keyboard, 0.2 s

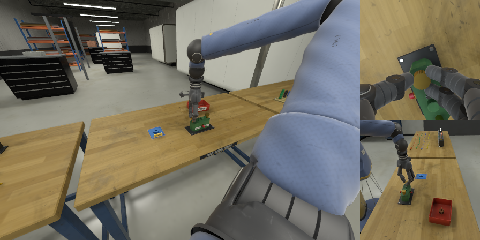R 81 377 652, 0 100 1, -3 -1 100, 16, tips 0 -20 176, 15 18 178, -15 18 179. Camera 478, 0 52 85, 100 0 0

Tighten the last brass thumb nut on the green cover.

> d1 q5 z4 thumb 0 -7 2 index 0 5 1 middle 0 7 2
